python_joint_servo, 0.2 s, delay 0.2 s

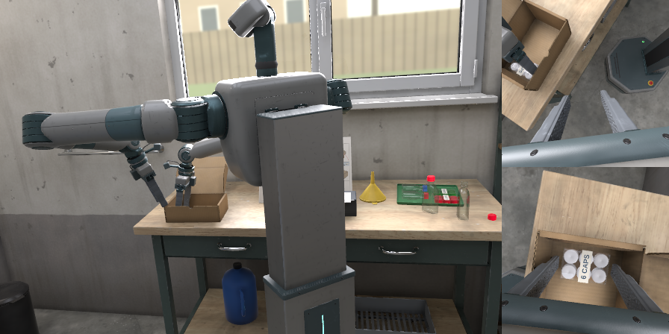R joints 70 -3 -94 57 73 -65 8, 687 137 30, 12 17 -98, 82 -58 0, 103. L joints 93 64 -112 122 92 -56 -34, 484 266 161, 1 -34 -94, -100 -3 0, 60. Torso joints 878. Base. Camera -1075 592 690, 88 -40 -26, -43 -90 -8
right.servo_j([1.229, -0.054, -1.636, 0.988, 1.274, -1.137, 0.137])
right.gripper.move(0.103)
left.servo_j([1.616, 1.117, -1.954, 2.131, 1.599, -0.969, -0.589])
left.gripper.move(0.060)
torso.move(0.878)
base.move(0.000, 0.000, 0.000)

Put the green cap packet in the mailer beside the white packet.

right.servo_j([1.266, -0.035, -1.621, 1.057, 1.281, -1.179, 0.178])
left.servo_j([1.616, 1.116, -1.954, 2.130, 1.600, -0.969, -0.589])
